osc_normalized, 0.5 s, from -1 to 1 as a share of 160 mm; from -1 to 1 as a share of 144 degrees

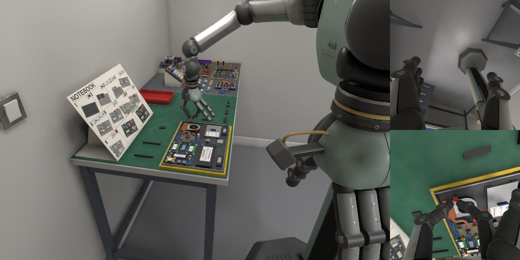R 447 -492 62, 0 0 -100, -87 50 0, 4, tips 0 -12 145, 23 102 129, 0 10 146, -23 101 131. L 397 360 360, 0 0 -100, 1 -100 0, 126, tips 0 76 145, 23 -74 147, 0 -74 147, -23 -74 147. Base. Camera 592 545 620, -13 -84 -52, -99 15 0

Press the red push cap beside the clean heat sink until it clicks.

[-0.002, 0.005, 0.337, 0.000, 0.000, 0.000, 0.93, 0.000, 0.000, 0.000, 0.000, 0.000, 0.000, 0.000, 0.000, 0.000, 0.000, 0.000, 0.000, 0.000, 0.000, 0.000, 0.000, 0.000, 0.000, -1.00, 0.000, 0.000, 0.000, 0.000, 0.000, 0.000, 0.000, 0.000, 0.000, 0.000, 0.000, 0.000, 0.000, 0.000, 0.000]
